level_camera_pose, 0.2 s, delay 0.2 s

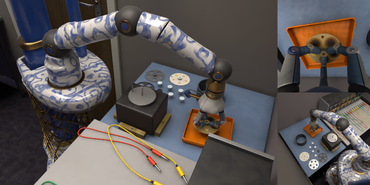R 248 713 639, -1 100 0, 86 1 52, 16, tips 0 -16 132, 14 7 132, -14 8 132. Base. Camera 1516, -1 65 76, 100 1 0
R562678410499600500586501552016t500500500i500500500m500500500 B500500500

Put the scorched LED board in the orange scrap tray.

R562688410500600500586500552002t500504498i493497496m506497496
